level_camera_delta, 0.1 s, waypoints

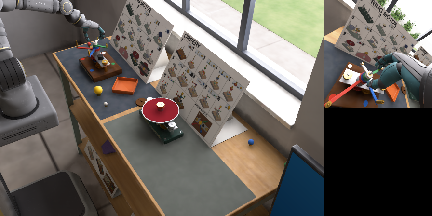R -320 879 1484, 0 99 12, 97 -2 22, 46, tips 13 11 105, 20 69 106, 6 69 105. Base. Camera 1043, 0 66 75, 100 0 0

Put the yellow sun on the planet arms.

R510490460497481500504t500498500i500501500m500502500 B500500500
